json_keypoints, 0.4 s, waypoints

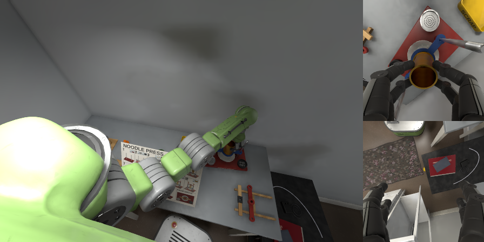R 206 -561 262, 0 0 -100, 100 1 0, 126, tips 18 -74 147, 18 74 147, -18 74 147, -18 -74 147. L 603 -23 159, 0 0 -100, 53 85 0, 31, tips 19 23 146, 18 -24 146, -18 -25 146, -18 25 146. Base. Head 28 50. Camera 102 34 872, 56 30 -77, 47 -88 0
{"right": {"points": [206.4, -561.1, 381.7, 133.1, -562.0, 261.8, 279.2, -560.6, 261.5], "thumb": [18.4, -73.8, 146.7], "index": [18.4, 73.7, 146.7], "middle": [-18.4, 73.7, 146.7], "ring": [-18.4, -73.7, 146.7]}, "left": {"points": [602.6, -22.3, 279.2, 616.3, -1.1, 159.2, 589.1, -44.2, 159.2], "thumb": [19.3, 23.1, 146.1], "index": [18.4, -23.8, 146.1], "middle": [-18.4, -24.7, 146.3], "ring": [-18.4, 25.3, 146.3]}, "base": [0.0, 0.0, 0.000], "head": [0.488, 0.875]}

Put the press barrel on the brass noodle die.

{"right": {"points": [206.2, -561.0, 381.7, 132.9, -562.0, 261.9, 279.0, -560.7, 261.6], "middle": [-18.4, 73.6, 146.7], "ring": [-18.4, -73.6, 146.7]}, "left": {"points": [601.9, -22.3, 290.0, 619.2, 4.4, 169.9, 585.1, -49.6, 170.0], "thumb": [19.4, 31.7, 146.2], "index": [18.4, -32.3, 146.2], "middle": [-18.4, -32.2, 146.4], "ring": [-18.4, 32.8, 146.4]}, "head": [0.486, 0.875]}
